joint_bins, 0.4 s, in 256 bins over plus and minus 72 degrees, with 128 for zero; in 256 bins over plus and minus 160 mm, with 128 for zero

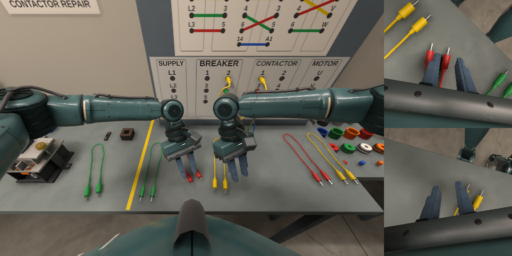R joints 89 29 -104 101 107 -98 -138, 347 -141 77, -43 -25 -87, -49 87 0, 26. L joints 85 22 -104 90 116 -72 -90, 374 11 45, -43 -24 -87, -49 87 0, 26. Torso joints 363. Base. Head 0 44. Camera 111 0 495, 72 0 -69, 0 -100 0

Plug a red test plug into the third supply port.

128 128 128 128 128 128 128 61 126 126 128 125 127 128 126 61 128 128 128 128 128 128
